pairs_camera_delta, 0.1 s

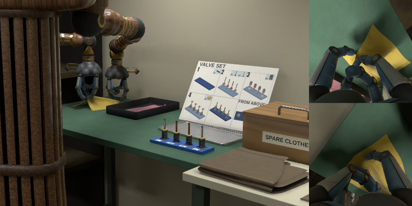R -205 -30 2727, 0 98 20, -66 14 -74, 0, tips 0 35 115, 32 0 179, 0 -7 139, -32 0 179. L -338 -38 2576, 0 98 20, -75 -13 65, 0, tips 0 8 178, 37 0 178, 0 -11 179, 26 0 114. Base. Camera 1377, 0 -98 -20

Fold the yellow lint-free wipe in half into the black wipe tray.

R: position x=+0 y=+2 z=+0 thumb thumb_x=+0 thumb_y=-1 thumb_z=+4 index index_x=+0 index_y=+0 index_z=+0 middle middle_x=+0 middle_y=-6 middle_z=-10 ring ring_x=+0 ring_y=+0 ring_z=+0 | L: thumb thumb_x=+0 thumb_y=-3 thumb_z=-2 index index_x=+1 index_y=+0 index_z=+0 middle middle_x=+0 middle_y=+6 middle_z=-4 ring ring_x=+0 ring_y=+0 ring_z=+0 | base forward=+0 left=+0 turn_left=+0.0
